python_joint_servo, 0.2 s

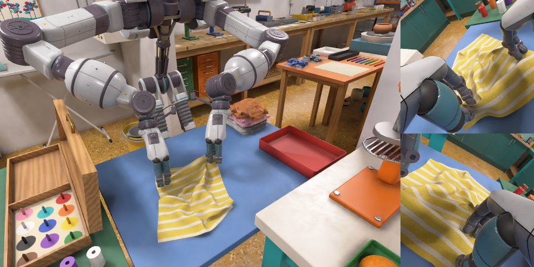R joints 105 68 -113 113 32 -56 90, 661 -382 24, 0 0 -100, 95 -32 0, 44, tips 22 27 153, 30 90 155, 6 92 154. L joints 93 14 -90 88 47 -56 46, 728 -208 61, -1 0 -100, -79 61 1, 0, tips 23 -52 151, 33 -69 154, 6 -65 152. Torso joints 486. Base. Camera 1302 -621 585, -73 46 -51, 55 83 -5
right.servo_j([1.827, 1.183, -1.980, 1.975, 0.558, -0.978, 1.574])
right.gripper.move(0.044)
right.move_thumb(0.022, 0.027, 0.153)
right.move_index(0.030, 0.090, 0.155)
right.move_middle(0.006, 0.092, 0.154)
left.servo_j([1.625, 0.249, -1.579, 1.537, 0.813, -0.980, 0.802])
left.gripper.move(0.000)
left.move_thumb(0.023, -0.052, 0.151)
left.move_index(0.033, -0.069, 0.154)
left.move_middle(0.006, -0.065, 0.152)
torso.move(0.486)
base.move(0.000, 0.000, 0.000)

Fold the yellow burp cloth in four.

right.servo_j([1.826, 1.183, -1.980, 1.974, 0.557, -0.977, 1.573])
right.move_thumb(0.022, 0.026, 0.153)
right.move_index(0.030, 0.090, 0.154)
right.move_middle(0.006, 0.091, 0.154)
left.move_thumb(0.026, -0.081, 0.137)
left.move_index(0.029, -0.048, 0.145)
left.move_middle(0.007, -0.059, 0.149)
